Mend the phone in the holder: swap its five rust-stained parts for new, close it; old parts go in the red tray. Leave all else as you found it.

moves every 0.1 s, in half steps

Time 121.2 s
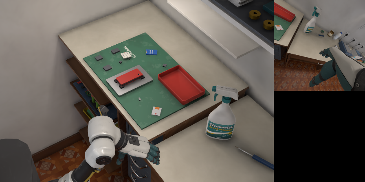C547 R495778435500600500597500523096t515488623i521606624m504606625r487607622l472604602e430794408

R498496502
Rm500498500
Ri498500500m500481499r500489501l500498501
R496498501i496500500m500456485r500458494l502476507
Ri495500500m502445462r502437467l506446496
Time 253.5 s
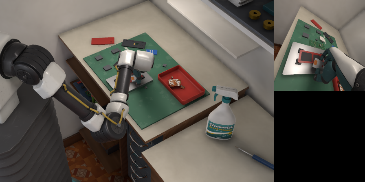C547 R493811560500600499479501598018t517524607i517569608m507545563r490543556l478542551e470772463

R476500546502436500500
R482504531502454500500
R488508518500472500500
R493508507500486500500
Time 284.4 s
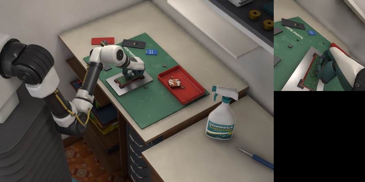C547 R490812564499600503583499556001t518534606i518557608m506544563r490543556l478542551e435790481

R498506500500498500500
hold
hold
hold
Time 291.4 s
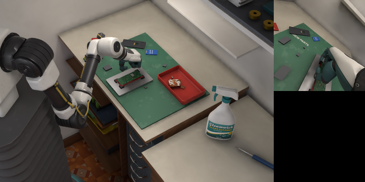C547 R486809575499600504580499560018t517524607i517570608m506543574r490540566l478539560e433790491

R504486574498470498500t498486503
R505488592498462498500t499493501i499506501
R505490604498456498500
R505494608498454498500
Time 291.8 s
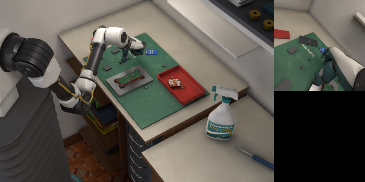C547 R487808590499600502566499575033t516514609i515580610m506543574r490540566l478539560e437786504

R507502608500454498500
R507508606500456498500
R506514600500458498500
R503516592500460498500
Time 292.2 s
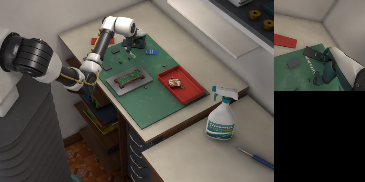C547 R489810613499600500538501593033t516514609i515580610m506543574r490540566l478539560e440777521

R502516574502468498500
R502514556502474498500
R501510538502482498500
R500508528500488500500
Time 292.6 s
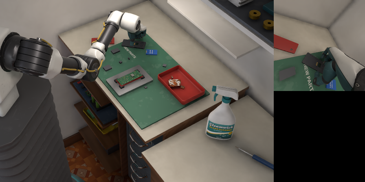C547 R490813623500600500523500597033t516514609i515580610m506543574r490540566l478539560e443769532

R498504516500494500500
hold
R496496499
hold
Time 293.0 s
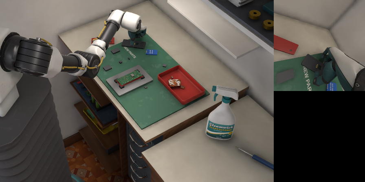C547 R490814625500600500520500598033t516514609i515580610m506543574r490540566l478539560e444766534

hold
R498506498500498500500
R498516498
R498520498
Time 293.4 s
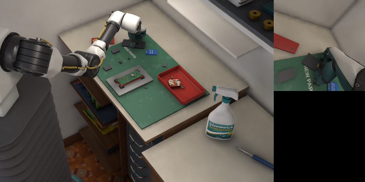C547 R490816625500600500520500598033t516514609i515580610m506543574r490540566l478539560e444766534

R498516500
R496512499
R498506498
R498502498
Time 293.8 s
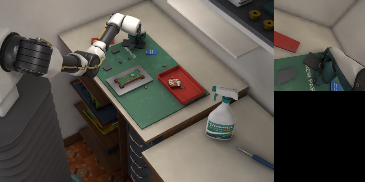C547 R490819625500600500520500598033t516514609i515580610m506543574r490540566l478539560e443766534

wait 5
Rt500503498i500498498
Rt501505498i501495498
Rt501505498
Ri501496499
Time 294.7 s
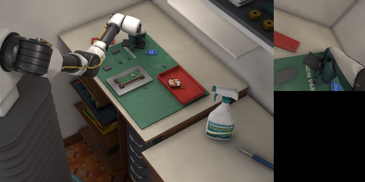C547 R490819625500600500520500598027t516518607i516576608m506543574r490540566l478539560e444766534

hold
Rt500503499i501496499m500500498r500500498l501501498
Ri500496499m500500497r500500497
R498494498t500504499m500500497l501500497
R498492498i500495499m500500497r500501498l500500498
R498486498t500505499m500500497r500501498l500500498
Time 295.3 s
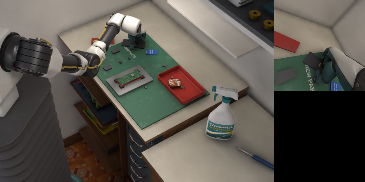C547 R490818625500600500520500598026t516518607i516576608m506544571r490540563l479539557e444766534

R498482498i501494499m500500497r500501498l500501498
R498476498t500506499i501493498m500500497r500501498
R498472498
R496476499t500508498i501492497m500501498r500501498l500501498
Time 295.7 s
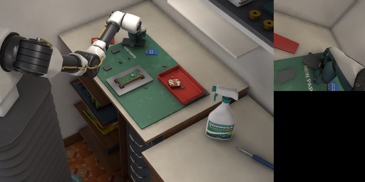C547 R490815625500600500520500598026t516518607i516575608m506544567r490541561l479540555e444766534

hold
Rt500509497i501491497m500501498r500501497l500501498
Rt501510497i502490497m500500498l500500498
hold
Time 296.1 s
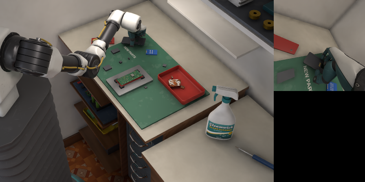C547 R490814625500600500520500598026t517519607i516576608m506545565r490542558l478541553e444766534

R497494492500496500500
R496488472500490500500i501489496m500501498r499501499l500501499
R496482444500482502500
R494476416503470504500
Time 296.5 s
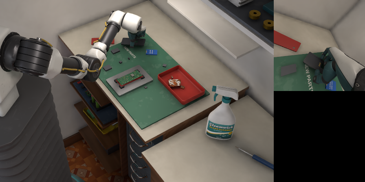C547 R489813622500600500516500599026t517519607i516576608m506545563r490543557l478542551e445769530

R493474394501462504500
R491476382501458504500
R489480380499456504500
R489486378499456506500
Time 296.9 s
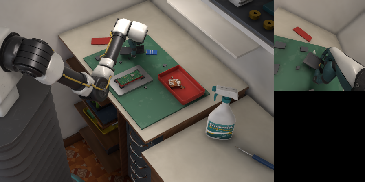C547 R488809600498600500488500599027t517519607i516576608m506545563r490543557l478542551e454777510

R489490378499454506500
R489494378499456506500
R490494384497458507500t499510497r500500499
R492496398497462505500
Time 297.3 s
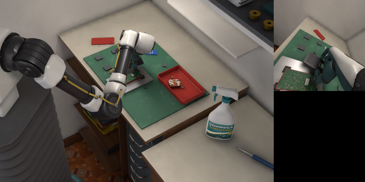C547 R487808577495600498461500592027t517519607i516576608m506545563r490543556l478542551e467774486

R492498418497468505500
R494502442499478504500
R496506460499486504500
R499510476500492502500
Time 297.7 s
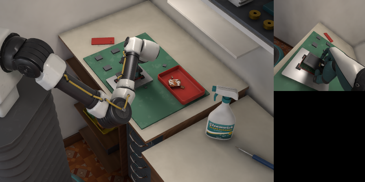C547 R486809564493600496446500584027t517519607i516576608m506545563r490543556l478542551e474767474

R498512486500494500500
hold
R498502498
hold
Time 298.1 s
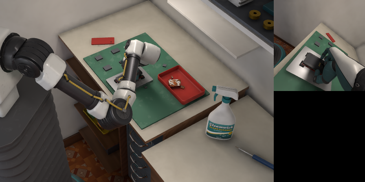C547 R486810563493600496444499583027t517519607i516576608m506545563r490543556l478542551e475767473

hold
hold
hold
hold
R500498500491498511500
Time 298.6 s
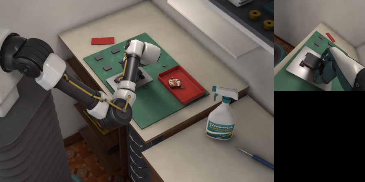C547 R486811562493600496444499583027t517519607i516576608m506545563r490543556l478542551e475767473

R502498500487494520500
R502498502488494518500
hold
hold
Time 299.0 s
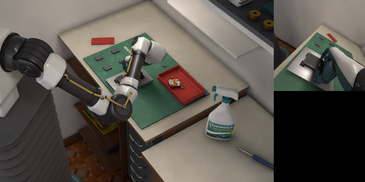C547 R486811562484598489442499581027t517519607i516576608m506545563r490543556l478542551e475767479

hold
hold
hold
hold
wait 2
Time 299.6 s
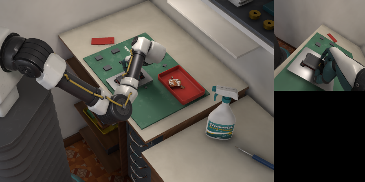C547 R486811562484598489442499581027t517519607i516576608m506545563r490543556l478542551e475767479

R498496500501500504500
R498496500499500506500
hold
R498498500499500504500
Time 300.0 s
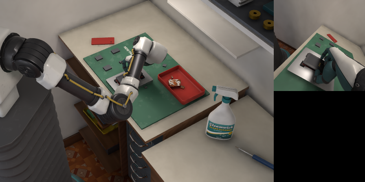C547 R486811562481598489442498581027t517519607i516576608m506545563r490543556l478542551e475767479

R498500500
R498500500
R498502500
hold
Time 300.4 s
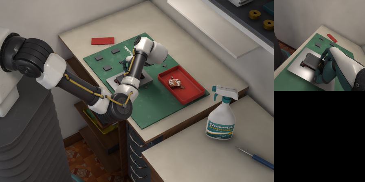C547 R486811562480597489442498581027t517519607i516576608m506545563r490543556l478542551e475767480

R496502499
Rt498510497
R498500498
R498498500
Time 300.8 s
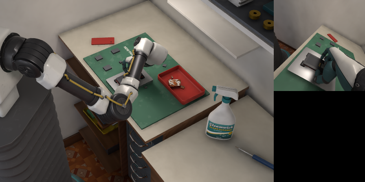C547 R486812562480597489442497581027t515519607i516576608m506545563r490543556l478542551e474768480

hold
hold
hold
R498500500t500507498i501491498
R498502500t500503499i500497499
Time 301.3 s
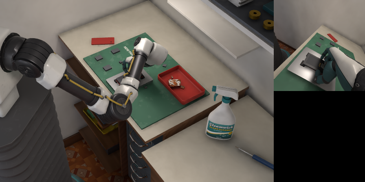C547 R486812562480597489442497581027t515518607i516576608m506545563r490543556l478542551e474768480

Rt500499500i500501500
Rt499497502i499503501
R498494500t499496503i499504502
R498492498502500498500t500497502m500499504r500499502l500499501
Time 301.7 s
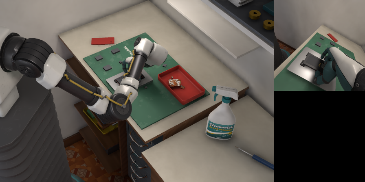C547 R486812562480597489442497581031t514515609i515579609m506545563r490543556l478542551e474768480

R496490499506500487500m500499506r500500504l501498505
R496492499513500478500t501499499m500500506r500499504l500499503
R494494499516500471500m500500506r501497504l501498505
R494494499516500471500m500499505r500497504l501499504
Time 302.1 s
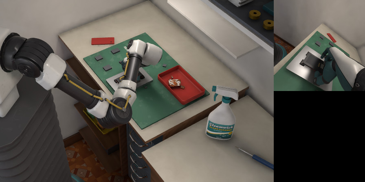C547 R486812562494600497442499581032t515514609i515580610m506544571r490541561l478540556e474767474

R494496501511500480500m500499504r500499505
Rm500499503
Rr500500502l500500502
R498498500r500500501
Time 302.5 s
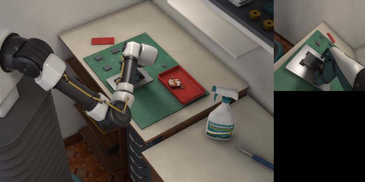C547 R486812563500600500442500581032t515514609i515580610m506543574r490540565l479539559e474767471

Rr500500501
Rt502510498i502490498
Rt500503500i500497500m500500499l500500499
Rt500502498i500497498m500501500l501500500
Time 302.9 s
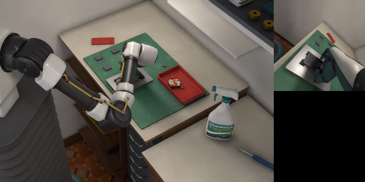C547 R486812563500600500441500581024t516519608i516575609m506543574r490540566l478539559e474767470

Rt500500499i501496499
hold
Rt501504500
Rt501504500
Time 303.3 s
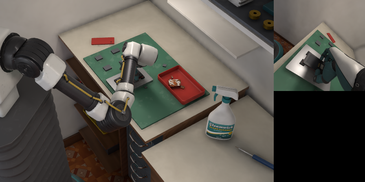C547 R486812563500600500441500581021t517521607i517570608m506544574r490540566l479539560e474767470

hold
Rt500500499i500499499
Rt500502499i500495499m500499499r500500499l500500499
R498500500t500501500i499500500m500499500r500501500l499500500
R498502500t500503499i500497499m500500499r500500499l500500499
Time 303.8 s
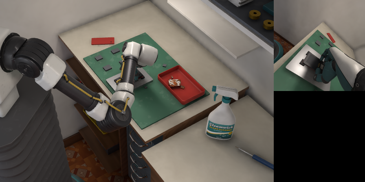C547 R486812563500600500441500581016t517524606i517567607m506543574r490540566l479539559e474767470

R498506500t500500501i500502500m500500501r500500501l500500501
R496508501
R496508501t500499501
R498510500
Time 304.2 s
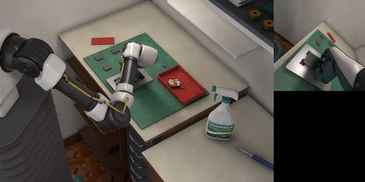C547 R486813563500600500442500581016t517525606i517568607m506543575r490540567l479539560e473768471

R498514500i499502501
R498518500i499502502
R498522500
R498526500i499503502
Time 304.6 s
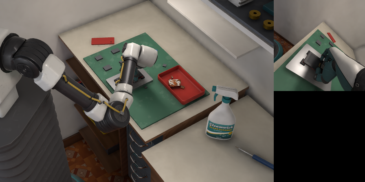C547 R486813563500600501441499581016t517525605i517568606m506543575r490540567l478539560e473768471

R498528500i499503503
Rt500499502
Ri499503504
hold
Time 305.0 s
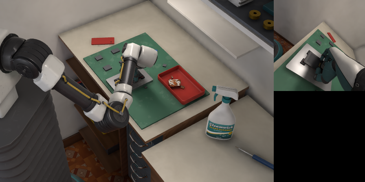C547 R486813563501600501441500581016t517525605i517568606m506543575r490540567l478539560e473769472

Ri499504505
Rt500499503
Rt500495503i498508505
R498518500i498509505
R498508500t500494503i498511505
R498496498i498512505
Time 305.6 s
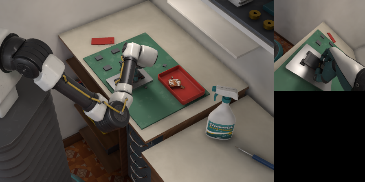C547 R486813563500600501441500581019t517522606i517569607m506543575r490540567l478539560e473768472

R498486498t499494503i497512504
R498478498i498510503
R496472501t500501499i499505501
R496476501t500503498i501495498
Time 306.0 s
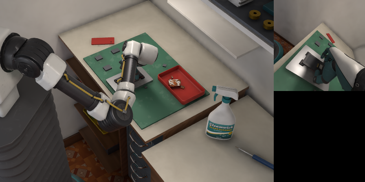C547 R486809563500600500442500581028t517519608i515580611m506543575r490540567l478539560e475766470

Ri501493497
Rt500502499i501494497
Ri501497499
hold
Ri500499500
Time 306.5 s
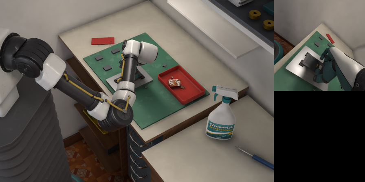C547 R486809562500600500442500581021t517521606i517573608m506543575r490540567l478539560e476765470

R500496500500504500500t500503500i500494500
R509494495500524500500t501509500i500495500
R518494487500550500500t501509500i501495500
R528494482500570500500t501502500i501495500
